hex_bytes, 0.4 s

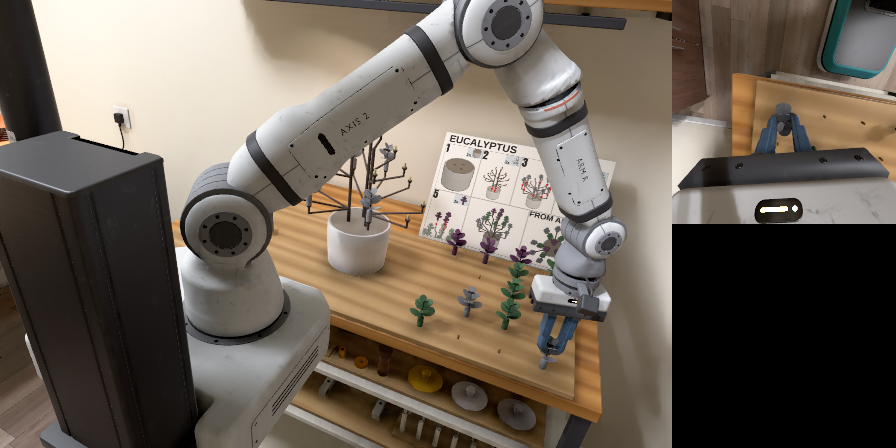R 414 540 599, 0 100 -1, -98 0 19, 20. Base. Camera 1466, 3 48 88, 100 -5 0

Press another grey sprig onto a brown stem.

80080577D800800800FFF800800800
